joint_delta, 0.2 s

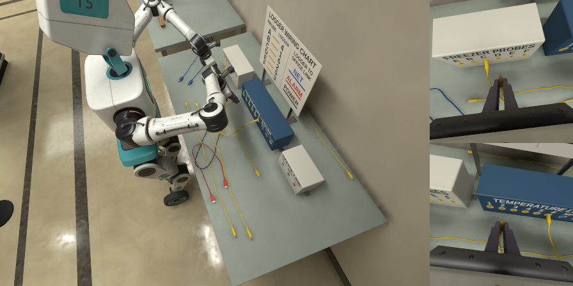R joints 102 19 -109 102 -113 70 90, 545 -48 77, 50 0 -87, -1 -100 0, 11. L joints 109 41 -118 109 -104 62 73, 530 186 66, 38 0 -92, 1 -100 1, 11. Torso joints 357. Base. Camera 246 -732 973, 10 47 -88, 94 -33 -7

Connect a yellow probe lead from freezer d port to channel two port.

R477487494459489478478489 L488494499483494491495489
